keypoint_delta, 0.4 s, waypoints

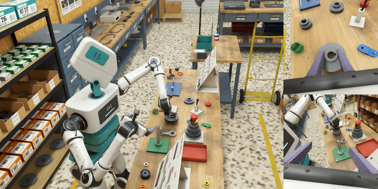R -56 887 1184, 26 48 84, 81 37 -46, 128. L 145 1145 1605, 23 77 59, 93 1 -37, 43. Base. Camera 1203, -3 51 86, 100 7 0

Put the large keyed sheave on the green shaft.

R500500500 L494401464538497446583498479 B500500500
